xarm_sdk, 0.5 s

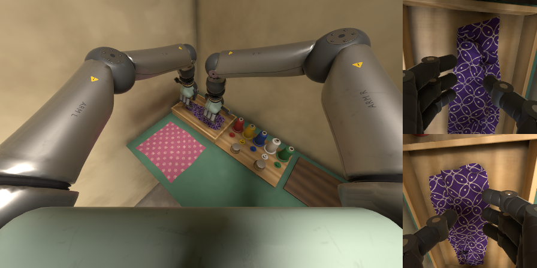R 609 -71 910, 16 -6 -98, -73 66 -16, 27, tips 0 -24 145, 23 22 146, 0 21 146, -23 22 147. L 730 61 905, 22 -3 -98, 72 -67 18, 28, tips 0 24 145, 23 -23 147, 0 -22 147, -23 -23 147. Base. Head 0 56. Camera 125 0 1455, 56 0 -83, 0 -100 0
right.set_servo_cartesian([608.9, -70.6, 910.2, -170.5, 3.5, -131.5])
right.set_gripper_position(183)
right.move_thumb(0.0, -23.5, 144.8)
right.move_index(23.0, 22.1, 146.5)
right.move_middle(0.0, 21.3, 146.4)
right.move_ring(-23.0, 21.8, 146.8)
left.set_servo_cartesian([730.1, 60.5, 905.5, 169.6, -7.2, 48.5])
left.set_gripper_position(191)
left.move_thumb(0.0, 23.9, 144.9)
left.move_index(23.0, -22.9, 146.8)
left.move_middle(0.0, -22.1, 146.7)
left.move_ring(-23.0, -23.0, 147.2)
base.move(0.0, 0.0, 0.0)
head.move(0.0, 56.0)

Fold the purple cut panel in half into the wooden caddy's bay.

right.set_servo_cartesian([609.0, -70.6, 910.1, -170.5, 3.5, -131.5])
right.set_gripper_position(188)
right.move_thumb(0.0, -23.7, 144.8)
right.move_index(23.0, 22.2, 146.4)
right.move_middle(0.0, 21.7, 146.5)
right.move_ring(-23.0, 22.2, 146.9)
left.set_servo_cartesian([730.1, 60.6, 905.4, 169.6, -7.3, 48.6])
left.set_gripper_position(850)
left.move_thumb(0.0, 75.7, 145.0)
left.move_index(23.0, -94.9, 135.6)
left.move_middle(0.0, -73.8, 146.7)
left.move_ring(-23.0, -94.6, 135.4)
base.move(0.0, 0.1, 0.0)
